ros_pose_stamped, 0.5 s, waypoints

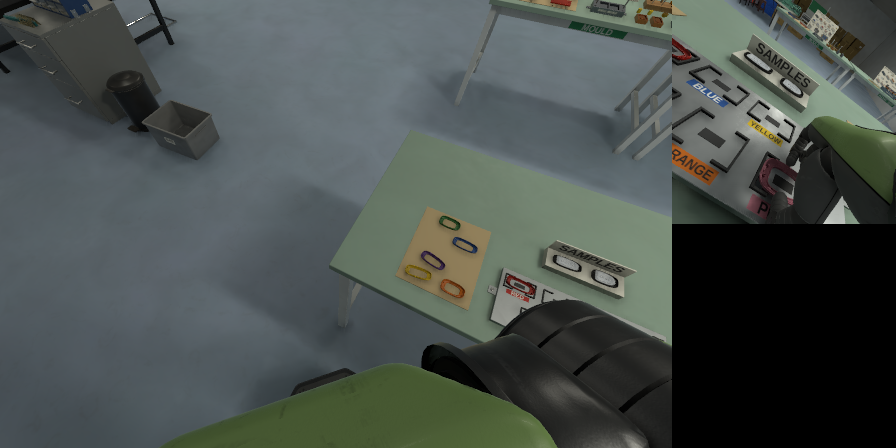R 13 -708 12, -1 -1 -100, 69 -72 0, 22, tips 17 21 107, 17 71 108, 6 44 65, -10 42 58. Base. Camera 116 -21 784, 52 -16 -84, -29 -96 0
pose: {position: {x: 0.0130, y: -0.7077, z: 0.0115}, orientation: {x: 0.928, y: 0.372, z: -0.006, w: 0.003}}
gripper: {position: 0.0218}
thumb: {thumb_x: 0.0172, thumb_y: 0.0206, thumb_z: 0.1070}
index: {index_x: 0.0170, index_y: 0.0710, index_z: 0.1083}
middle: {middle_x: 0.0064, middle_y: 0.0439, middle_z: 0.0653}
ring: {ring_x: -0.0104, ring_y: 0.0418, ring_z: 0.0580}
base: {forward: 0.0000, left: 0.0000, turn_left: 0.000}

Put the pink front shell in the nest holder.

pose: {position: {x: 0.0128, y: -0.7082, z: 0.0115}, orientation: {x: 0.928, y: 0.372, z: -0.006, w: 0.002}}
gripper: {position: 0.0266}
thumb: {thumb_x: 0.0159, thumb_y: 0.0167, thumb_z: 0.1070}
index: {index_x: 0.0164, index_y: 0.0755, index_z: 0.1083}
middle: {middle_x: 0.0064, middle_y: 0.0439, middle_z: 0.0652}
ring: {ring_x: -0.0103, ring_y: 0.0417, ring_z: 0.0584}
